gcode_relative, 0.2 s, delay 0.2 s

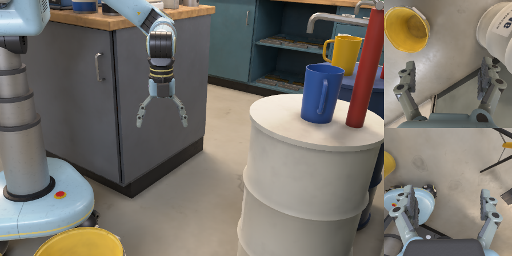R 486 -406 714, 0 0 -100, 0 -100 0, 104. L 387 502 685, 0 0 -100, 0 100 0, 104. Camera 1313 406 1106, -89 18 -42, 18 98 3

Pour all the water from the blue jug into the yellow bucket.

T1 G91 G1 X0.6 Y-0.1 Z-13.1
T2 G91 G1 X0.0 Y0.0 Z-13.0
